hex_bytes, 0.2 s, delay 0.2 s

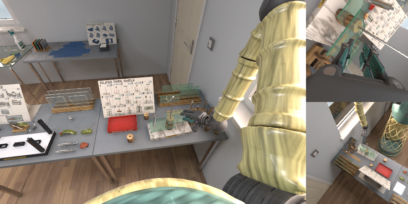R 208 688 573, -49 54 69, -46 -83 32, 27. Base. Head -23 45. Camera 893, 0 71 71, 100 0 0

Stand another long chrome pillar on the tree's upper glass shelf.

69E8818E59B081F79CB92800800800800800
